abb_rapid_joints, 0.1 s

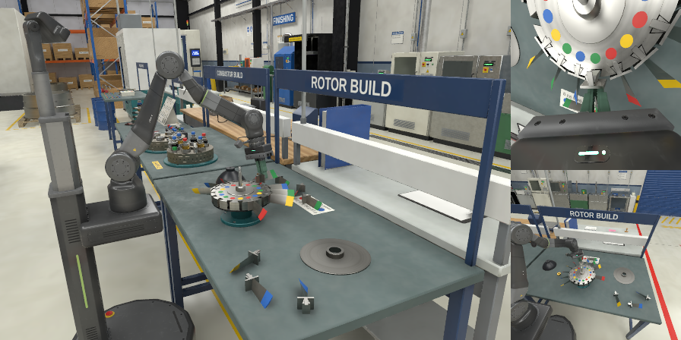R joints 16 37 84 -15 51 -29, 554 -258 137, 9 -23 -97, -34 91 -25, 5. Torso joints 472. Base. Camera -52 -1519 593, 39 87 -29, 91 -42 -3
MoveAbsJ [16.5,37.0,83.6,-14.7,51.5,-28.6], vmax, fine, tool0;
g_MoveTo 5.3;
Set_torso [472.1];
Set_base [0.0,0.0,0.0];

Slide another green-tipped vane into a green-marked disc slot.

MoveAbsJ [16.4,37.0,83.9,-14.8,51.1,-28.4], vmax, fine, tool0;
g_MoveTo 0.3;
Set_base [0.1,-0.1,0.0];
